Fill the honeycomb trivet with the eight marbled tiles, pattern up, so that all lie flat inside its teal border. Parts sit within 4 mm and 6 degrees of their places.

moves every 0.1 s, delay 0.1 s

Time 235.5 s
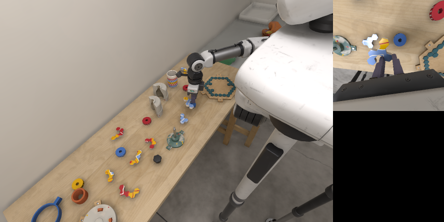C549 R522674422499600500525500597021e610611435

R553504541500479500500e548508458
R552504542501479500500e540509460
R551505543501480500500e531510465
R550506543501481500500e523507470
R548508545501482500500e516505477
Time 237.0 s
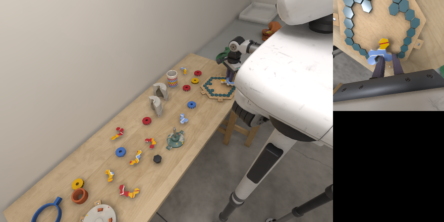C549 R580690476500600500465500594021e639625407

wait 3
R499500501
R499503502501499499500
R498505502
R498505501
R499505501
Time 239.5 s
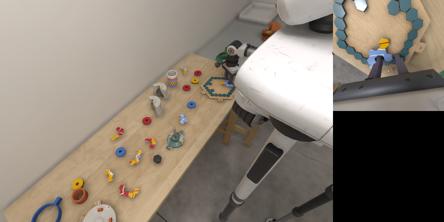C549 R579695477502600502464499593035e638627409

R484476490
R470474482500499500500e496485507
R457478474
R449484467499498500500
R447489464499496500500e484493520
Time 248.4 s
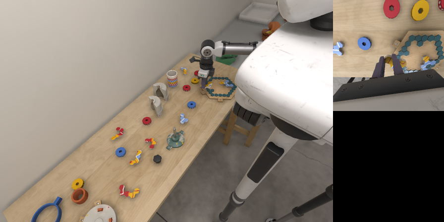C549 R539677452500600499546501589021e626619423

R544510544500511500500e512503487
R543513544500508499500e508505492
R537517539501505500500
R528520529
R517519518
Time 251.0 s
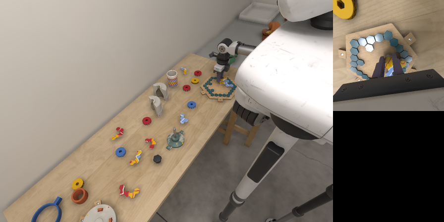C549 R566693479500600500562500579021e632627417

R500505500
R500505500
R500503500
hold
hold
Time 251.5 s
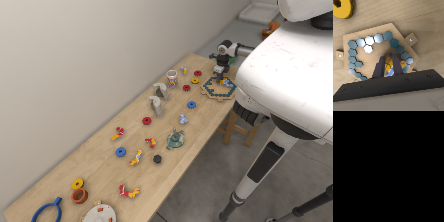C549 R566695479500600500562500579021e632628417

R500500500
R500496500
R500492500500501500500
R501491500
R500494500
R500497500
hold
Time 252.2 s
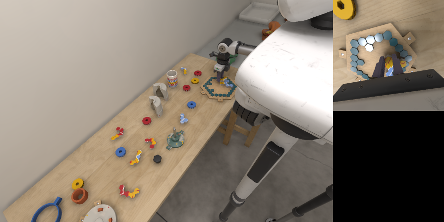C549 R566692479500600500562500578021e632627417

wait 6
R500499500
hold
hold
hold
R500498500
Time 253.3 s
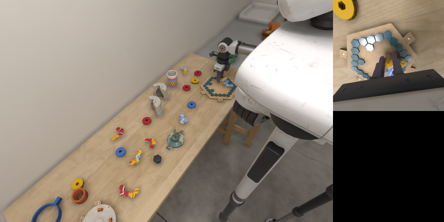C549 R566692479500600500562500578021e632627417

R500498499500499500500
R499500499
R500503500
R500505500499500500500
R500505500
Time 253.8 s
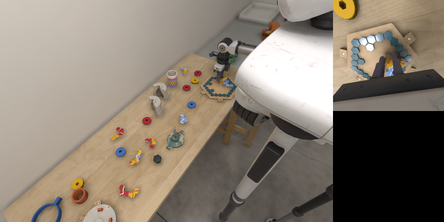C549 R566692479500600500562500579021e632627417

R500505500
R500505500
R500504500
hold
hold
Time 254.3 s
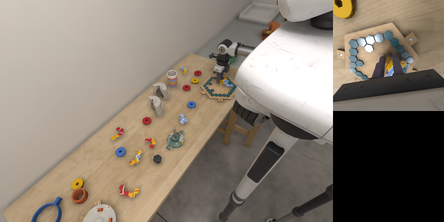C549 R566695479500600499561501579021e631629417

hold
hold
hold
R500501501
R500502501
hold
hold
hold
R500500499500500500537
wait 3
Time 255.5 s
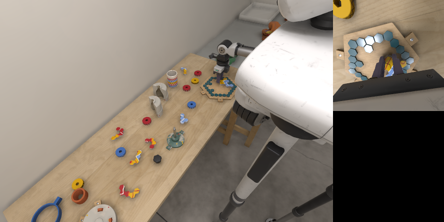C549 R566695479500600499561501579021e631629417

hold
hold
hold
hold
R500497501
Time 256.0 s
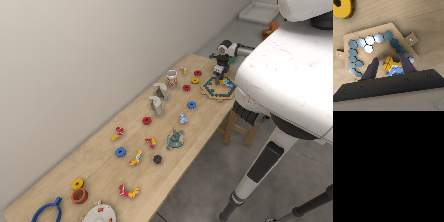C549 R566695479500600499561501579058e631629417

R500491500
R498483497
R492473490
R483469479500502500500e503483498
R473472468500504500500e500483500
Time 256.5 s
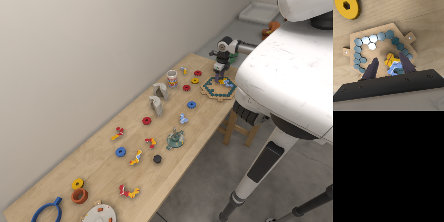C549 R564688477500600499562501579058e632626417

R466480460500506500500e498489503
R462486456500508500500e495493506
R461491455499509500500e491494510
R461495454499510500500
R461498454499510500500
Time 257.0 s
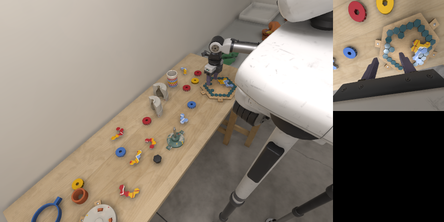C549 R547678457500600500571500571058e630620419

R461499455500509500500
R461502454500509500500
R460504454499510500500
R461506455499510501500
R461509455499510501500e458501528
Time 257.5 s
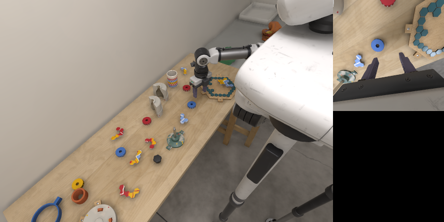C549 R527678432501600500582499557058e618620430

R462512456500509500500
R463517457500508500500
R468522463500506500500
R476524473
R486523484
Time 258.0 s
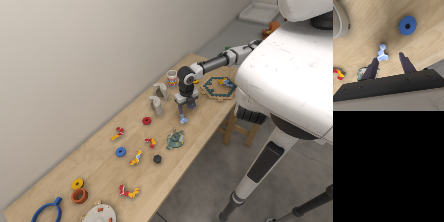C549 R508686410501600500590499545058e592623444

R494517494
R499510499
hold
hold
hold
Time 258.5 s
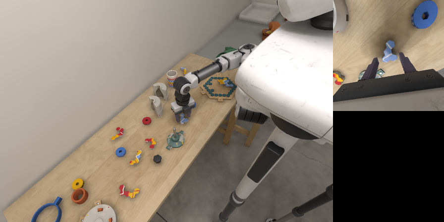C549 R504693405500600500590500544058e586628445

hold
hold
R501506499
R502509498
R502510498
R501509499
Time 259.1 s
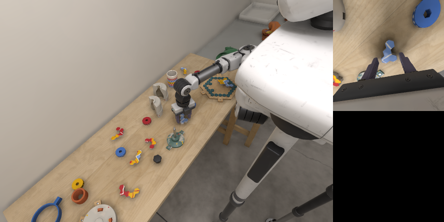C549 R505695405500600500590500544058e586629445

R500507500
R500504500
R500502500
hold
hold
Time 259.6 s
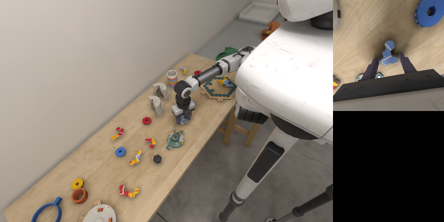C549 R505698405500600500590500544058e586631445

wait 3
R500498500
hold
R500498500
hold
R500500500
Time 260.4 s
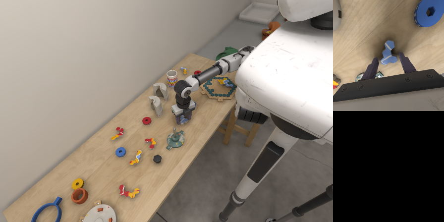C549 R505698405500600500590500544058e586630445

R500498500500500500477
hold
hold
hold
hold
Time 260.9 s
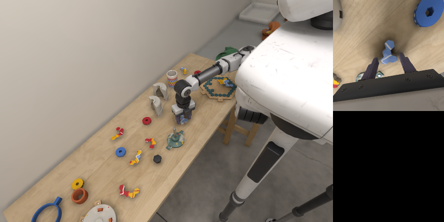C549 R505697405500600500590500544053e586630445

hold
hold
R500495500
R501488501
R505479510500496500500
R511472520500492500500
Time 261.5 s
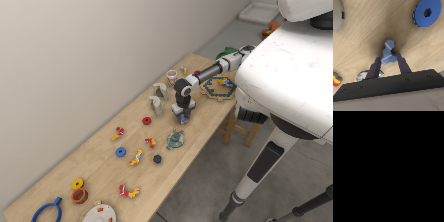C549 R505695405500600500590500544044e586629445

R519471531500481500500
R525475538500470500500
R528482539500462500500e544484480
R529487537500458500500e539488480
R530489535500456500500e536493479
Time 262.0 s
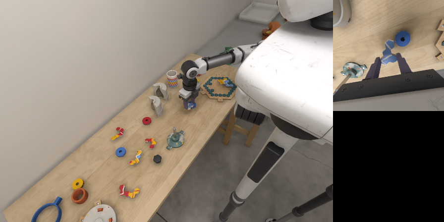C549 R515682421500600500565500576044e605620438

R531490534501456500500e534496478
R534494531501457500500e532499477
R535495531501457500500e530499476
R537497529501456500500e528500475
R538498528501456500500e525500475
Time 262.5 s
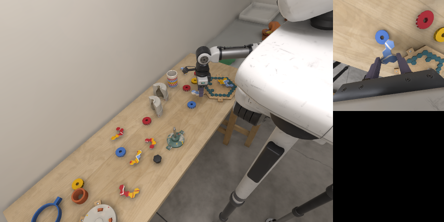C549 R532678439500600500492500600044e622619426

R539499526501456500500e523502476
R540500525501456500500e521503476
R541502523501456500500e520502475
R542505521501457500500e519504475
R545508519501460500500e518506474
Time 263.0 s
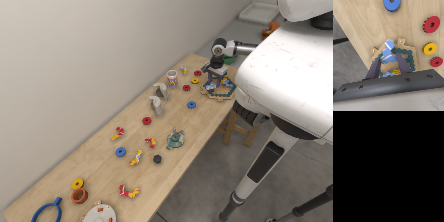C549 R551677451500600500429500570044e635620413

R548513517501464500500e517506473
R542520512500474500500
R530523509501486499500
R516521504
R506514501500499500500
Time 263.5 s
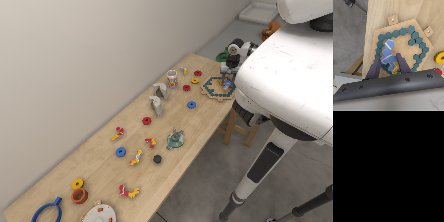C549 R574686460500600500401500516044e643625401

R500507500
hold
hold
hold
hold
hold
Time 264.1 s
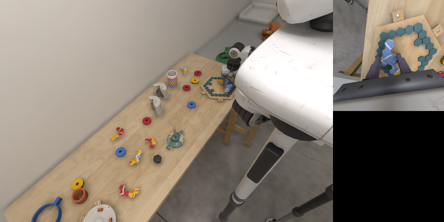C549 R576690461500600500401500515044e643627400

hold
R500501500
R500502500
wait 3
R500502499
R500504499499500500500
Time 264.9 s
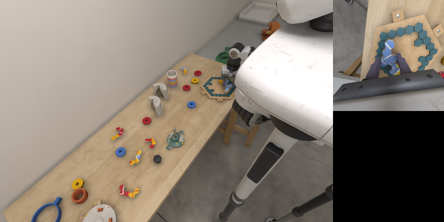C549 R576690461500600500401500515044e643627400

R500505499
R500505500
R500505500
R500505500
R500505500
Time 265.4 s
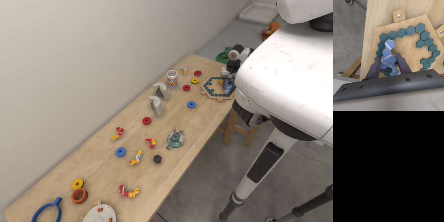C549 R576693460500600499401500515044e643628400

R500505500
R500506500
R500507500499500500500
R500500500500500500500
hold
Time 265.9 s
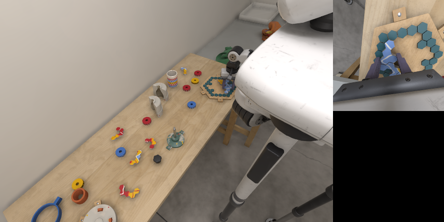C549 R576695461500600499401500515044e643630400

hold
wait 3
R500500499499500500510
R500500499499500500508
hold
hold
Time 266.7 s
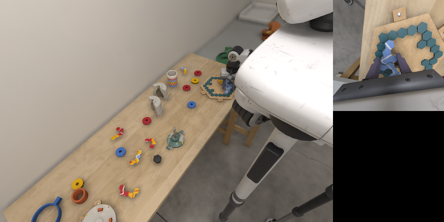C549 R576695461500600499401500515044e643630400

hold
R501495500
R500488500
R491480496
R478473490
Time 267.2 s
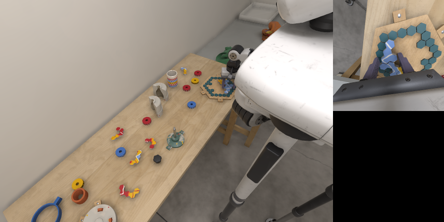C549 R576692460500600498401500515052e643629400

R463474482500503500500
R452479475500507499500e487488524
R445485470500511499500e482489530
R444489467499514500500e476493534
R444491466499517500500e472497537
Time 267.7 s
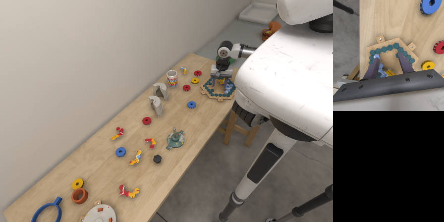C549 R556681450500600499403501524052e637623410

R445494465500519500500e466497538
R445495464500521500500e460496539
R445496463500521500500e453494540
R446497462499521500500e448495539
R447498461499521500500e443496536
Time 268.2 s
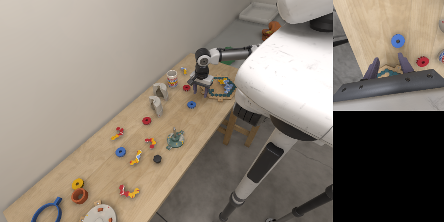C549 R527677431501600499417501555052e617620430

R448499460500521500500e436494532
R448499460500521500500
R449499459500522500500
R450500458499522500500
R450502457499521500500
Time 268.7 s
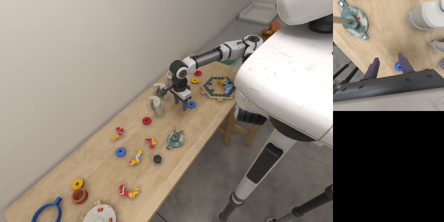C549 R499676409501600500443501582052e582617446

R451502456500521500500e424497502
R452503455500521500500e427495496
R452503454500521501500e427497488
R453505454499521500500e431500483
R454505454499520500500
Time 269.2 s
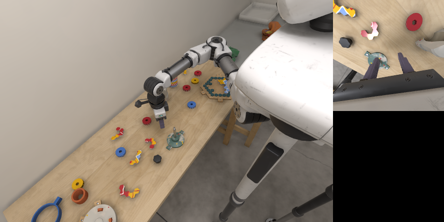C549 R474678386501600500478501598052e542616446

R455507453500519500500
R456508451500518500500
R458511451500514500500e444507465
R460514452500511500500e450507462
R466518459500507501500e461509467
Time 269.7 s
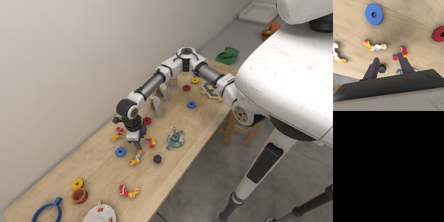C549 R451682360501600499511500599052e509618430

R475522469e472514474
R486519482499501501500e484509484
R495516493e495510494
R498507500
R500503501
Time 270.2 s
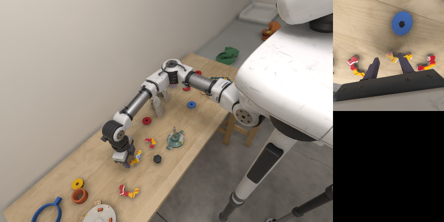C549 R440691346501600499517501598052e495623418

hold
hold
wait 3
R500499501
R500498501
hold
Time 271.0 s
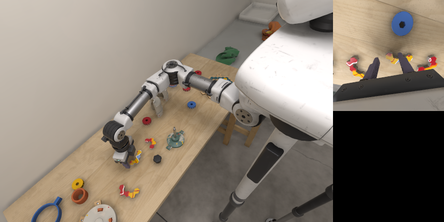C549 R440692346500600499517501598052e496624418

R500499500
hold
hold
R500504500501500500483
R500509500
R500513500501500500500
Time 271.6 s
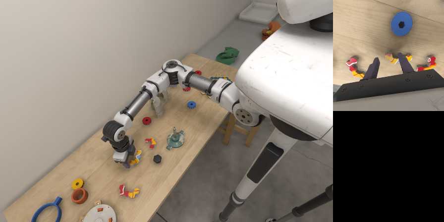C549 R440692346500600500517500599052e496624418

R500514501
R500511500
R500506500
hold
R500501500
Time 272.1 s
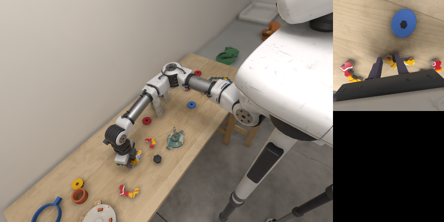C549 R440698346500600500517500599035e495627417

hold
hold
R500500500500500500477
hold
hold
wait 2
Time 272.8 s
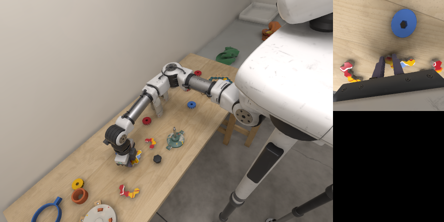C549 R440698346500600500517500599021e495627417

hold
R501499500
R501493500
R503486503e503489504
R512479512
R523474522
R534475533500502500500e536485533
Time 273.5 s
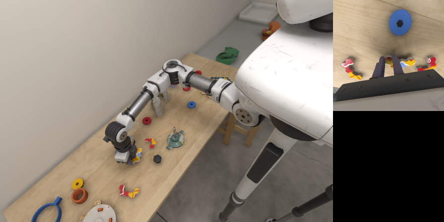C549 R441694347500600500517500599021e497623420

R541480540501503500500e544485536
R545485543501504500500e552487536
R546487544500505499500e557490533
R547490544500507499500e563493531
R547491545500507499500e565493525
